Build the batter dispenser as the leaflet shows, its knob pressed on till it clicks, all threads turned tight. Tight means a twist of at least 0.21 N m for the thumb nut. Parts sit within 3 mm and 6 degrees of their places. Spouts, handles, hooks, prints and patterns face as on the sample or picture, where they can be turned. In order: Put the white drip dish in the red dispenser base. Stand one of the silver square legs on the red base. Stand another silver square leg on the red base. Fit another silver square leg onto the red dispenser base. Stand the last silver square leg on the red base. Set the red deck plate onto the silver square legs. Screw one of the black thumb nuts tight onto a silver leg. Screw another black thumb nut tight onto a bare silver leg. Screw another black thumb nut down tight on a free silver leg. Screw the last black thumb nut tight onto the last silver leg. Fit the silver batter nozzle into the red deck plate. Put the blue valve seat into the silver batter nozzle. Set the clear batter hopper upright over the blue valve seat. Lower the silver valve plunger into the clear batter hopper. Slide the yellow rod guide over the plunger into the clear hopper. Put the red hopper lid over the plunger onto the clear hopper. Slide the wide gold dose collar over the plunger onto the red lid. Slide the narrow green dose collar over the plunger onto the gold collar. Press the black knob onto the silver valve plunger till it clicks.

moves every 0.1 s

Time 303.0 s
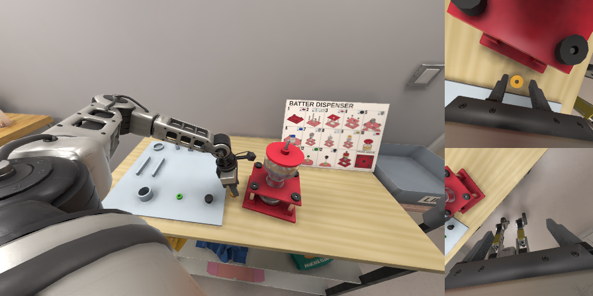C540 R584553260500600500578500437110e614509195 L513624332528596497490500400044e431542329 E539539

L500507500
L500503501
hold
L500500500
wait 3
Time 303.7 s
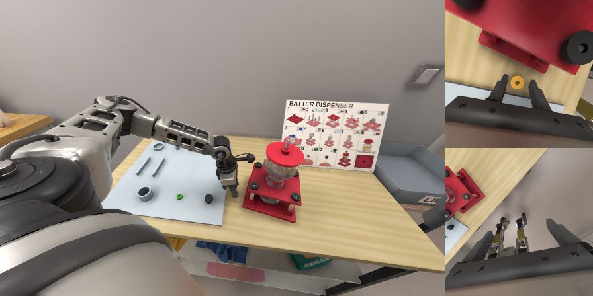C540 R584553260500600500578500437110e614509195 L513625333528596497490500400044e432543329 E539539

L498504500
L495508500
L494513501
L496514501
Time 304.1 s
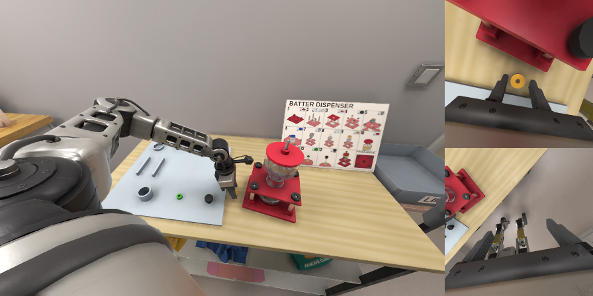C540 R584553260500600500578500437110e614509195 L511629333527596497490500400044e431544329 E539539

L499510500
hold
L500501500
L500500500500500500476
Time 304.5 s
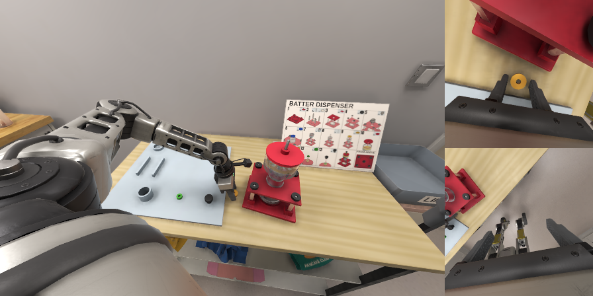C540 R584553260500600500578500437110e614509195 L511631333528596497490500400044e432545329 E539539

hold
hold
hold
L500499500
L500493500
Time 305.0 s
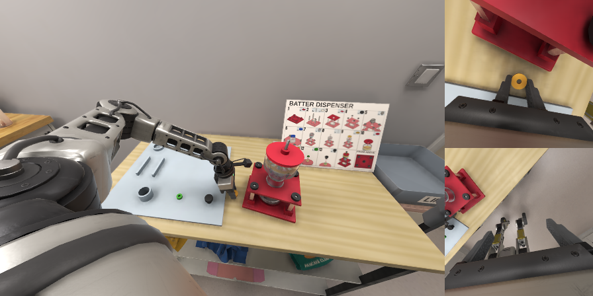C540 R584553260500600500578500437110e614509195 L511631333527596497490500400030e432545329 E539539

L500483500
L500470500
L501459500
L502452500
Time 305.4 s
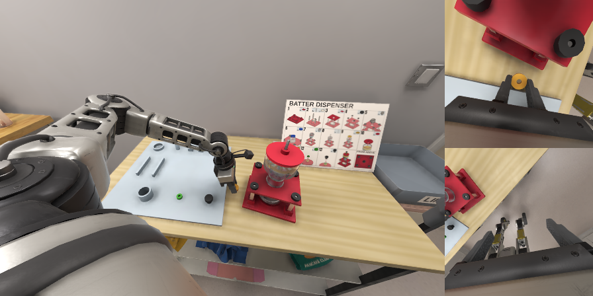C540 R584553260500600500578500437110e614509195 L511619333528596497490500400030e428541328 E539539

L502450500
L503450500e494483499
L504451500e498481501
L506451499e501485501
